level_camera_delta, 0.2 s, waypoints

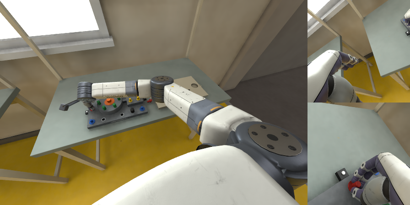R -376 507 381, -1 100 1, -74 -2 67, 3, tips 15 38 124, 24 58 125, 6 54 124, -10 43 56, -22 42 51. L -505 217 19, 0 100 0, 47 0 -88, 96, tips 15 12 123, 21 -106 124, 4 -106 125, -13 -107 122, -28 -104 102. Base. Head -28 50. Camera 542, 0 77 64, 100 0 0

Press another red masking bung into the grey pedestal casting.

R501505499499500499497t500506498i499497499m500498499r500500500l500500500 L499501501500500500500 B500500500 E500500
